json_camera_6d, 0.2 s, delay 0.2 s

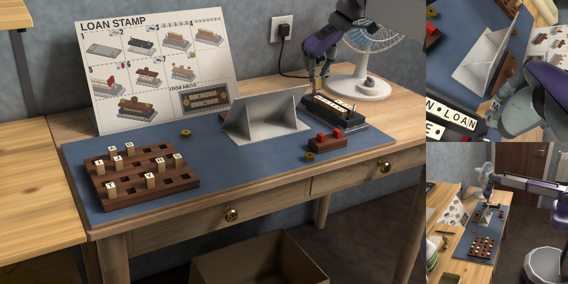R 280 -177 1185, 7 75 65, -93 28 -22, 0, tips 15 36 122, 16 64 122, 7 32 71, -8 29 64, -17 31 56. Base. Camera 566, 1 -87 -50
{"arm": {"position": [0.280, -0.177, 1.185], "rotation": [0.348, 0.596, -0.724, -0.935, 0.281, -0.219], "gripper": 0.000, "thumb": [0.015, 0.036, 0.122], "index": [0.016, 0.064, 0.122], "middle": [0.007, 0.032, 0.071], "ring": [-0.008, 0.029, 0.064], "little": [-0.017, 0.031, 0.056]}, "base": [0.000, 0.000, 0.000]}

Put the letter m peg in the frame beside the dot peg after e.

{"arm": {"position": [0.332, -0.150, 1.213], "rotation": [0.506, 0.543, -0.670, -0.860, 0.380, -0.341], "gripper": 0.001, "thumb": [0.017, 0.049, 0.117], "index": [0.018, 0.051, 0.119], "middle": [0.007, 0.032, 0.070], "ring": [-0.008, 0.029, 0.063], "little": [-0.017, 0.031, 0.057]}, "base": [0.000, 0.000, 0.000]}
